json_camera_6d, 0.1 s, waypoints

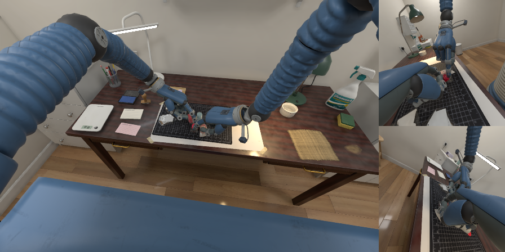R 127 42 852, -3 54 84, -83 -48 28, 0, tips 56 124 151, 50 175 194, 9 64 103, -19 60 95. L -62 -33 922, 9 83 55, -100 5 7, 0, tips 56 -124 151, 50 -175 193, 9 -65 103, -18 -60 95. Camera 703, 0 -65 -76
{"right": {"position": [0.127, 0.042, 0.852], "rotation": [-0.558, 0.691, -0.459, -0.829, -0.484, 0.280], "gripper": 0.000, "thumb": [0.056, 0.124, 0.151], "index": [0.050, 0.175, 0.194], "middle": [0.009, 0.064, 0.103], "ring": [-0.019, 0.060, 0.095]}, "left": {"position": [-0.062, -0.033, 0.922], "rotation": [-0.030, 0.556, -0.831, -0.996, 0.055, 0.073], "gripper": 0.000, "thumb": [0.056, -0.124, 0.151], "index": [0.050, -0.175, 0.193], "middle": [0.009, -0.065, 0.103], "ring": [-0.018, -0.060, 0.095]}}

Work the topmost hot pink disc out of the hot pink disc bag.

{"right": {"position": [0.127, 0.043, 0.852], "rotation": [-0.561, 0.690, -0.458, -0.827, -0.482, 0.288], "gripper": 0.000, "thumb": [0.055, 0.124, 0.151], "index": [0.050, 0.176, 0.193], "middle": [0.009, 0.064, 0.104], "ring": [-0.019, 0.060, 0.095]}, "left": {"position": [-0.063, -0.032, 0.920], "rotation": [-0.037, 0.555, -0.831, -0.996, 0.049, 0.077], "gripper": 0.000, "thumb": [0.056, -0.124, 0.151], "index": [0.051, -0.174, 0.194], "middle": [0.009, -0.065, 0.103], "ring": [-0.018, -0.060, 0.095]}}
